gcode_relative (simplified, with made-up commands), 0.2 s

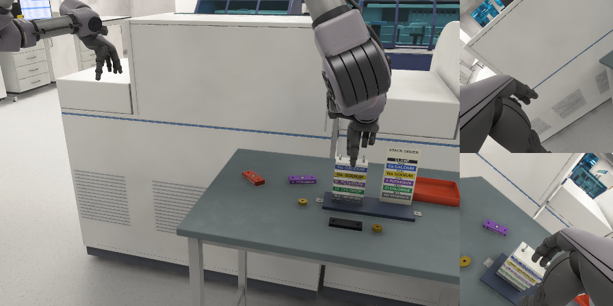R 312 -406 185, 0 -1 -100, 100 3 0, 57, tips 15 11 125, 24 83 125, 5 83 125, -11 40 66, -27 38 59. L 397 395 359, 0 0 -100, -100 0 0, 96, tips 15 12 123, 26 -105 124, 5 -106 125, -16 -106 122, -40 -102 103. Base. Camera -784 -376 628, 89 26 -38, 28 -96 -1

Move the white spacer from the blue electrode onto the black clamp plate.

T1 G91 G1 X30.8 Y-0.5 Z17.7 A0.2 B0.0 C0.2 S58.0
